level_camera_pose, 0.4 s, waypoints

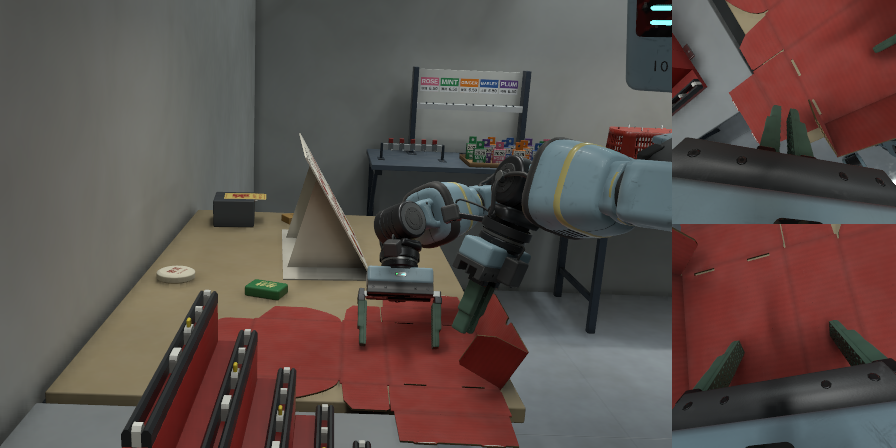R 122 466 1098, -1 81 -59, -100 0 2, 109. L 196 368 933, -33 94 -5, 67 27 69, 9. Base. Camera 484, 1 24 97, 100 -4 0
R531616524499581441400500502109 L549592483467594495567527569009 B500500500

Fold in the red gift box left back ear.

R531621524499582443400499502110 L531602473475597495529513595000
